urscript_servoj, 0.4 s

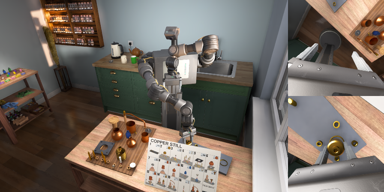R joints 84 -6 -113 64 -62 -2 -38, 580 10 70, 13 5 -99, 33 -94 0, 47. L joints 127 -8 -88 115 -69 31 -140, 311 -61 386, 0 0 -100, 0 -100 0, 110. Torso joints 788. Base. Camera 1572 -279 1079, -86 0 -51, 4 100 -7
servoj([1.4651, -0.0972, -1.9734, 1.1096, -1.0852, -0.0310, -0.6652]) # right
rq_move(145) # right
servoj([2.2170, -0.1464, -1.5403, 2.0061, -1.2031, 0.5395, -2.4470]) # left
rq_move(0) # left
set_torso([0.788])
set_base([0.000, 0.000, 0.0000])

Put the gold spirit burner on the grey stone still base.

servoj([1.4533, -0.0999, -1.9800, 1.0957, -1.0731, -0.0362, -0.6740]) # right
rq_move(168) # right
set_base([0.000, 0.000, 0.0002])
